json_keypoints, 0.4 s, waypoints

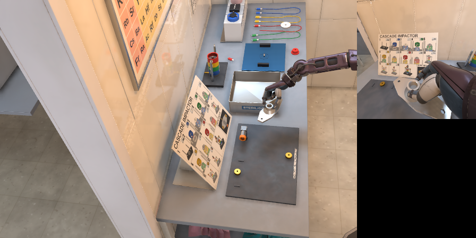R 471 -508 940, 32 60 -73, 88 -48 0, 13, tips 13 21 104, 12 56 105, 6 37 53, -9 36 47, -18 35 43. Base. Camera 748 608 2142, 7 -68 -73, -99 7 -15
{"arm": {"points": [432.2, -579.6, 1027.6, 456.5, -500.0, 939.7, 485.2, -515.6, 939.5], "thumb": [12.9, 21.5, 104.1], "index": [12.4, 56.1, 105.0], "middle": [5.7, 37.3, 53.2], "ring": [-8.8, 35.6, 47.0], "little": [-18.3, 35.4, 42.6]}, "base": [0.0, 0.0, 0.000]}

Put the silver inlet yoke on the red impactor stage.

{"arm": {"points": [487.9, -585.3, 1080.1, 513.0, -507.0, 992.2, 531.2, -515.3, 992.2], "thumb": [18.8, 60.6, 84.0], "index": [20.5, 18.7, 83.0], "middle": [5.7, 36.9, 53.4], "ring": [-8.5, 35.3, 47.2], "little": [-17.9, 35.4, 42.5]}, "base": [-0.1, 0.2, 0.000]}
